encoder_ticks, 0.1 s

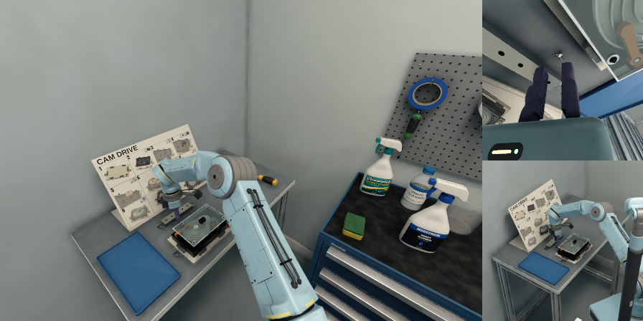R joints 0 58 30 67 -49 79 -82, 670 158 54, -10 -1 -100, -100 0 10, 19. Torso joints 523. Base. Camera 23 151 682, 79 -31 -53, -37 -93 0
2052,2711,2394,2813,1493,2946,1115,19,523,0,0,2048

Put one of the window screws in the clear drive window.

2054,2715,2393,2824,1495,2930,1125,15,522,0,0,2048
